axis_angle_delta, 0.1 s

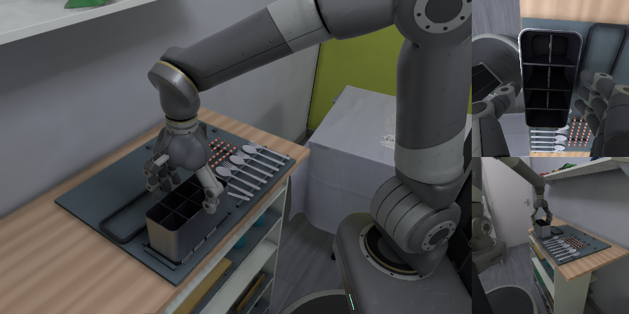R 489 -117 128, 1 -1 -100, 81 -59 1, 100, tips 0 -65 175, 30 59 178, 0 59 178, -30 59 178. Base. Camera 404 475 681, -3 -80 -60, -100 2 2

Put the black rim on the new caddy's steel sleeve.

position: 1.4 -0.6 2.5; rotation: 0.35 0.92 0.18 0.1; gripper: 11.6; thumb: 0.0 -0.7 0.0; index: 0.0 0.9 0.0; middle: 0.0 0.9 0.0; ring: 0.0 1.0 0.0
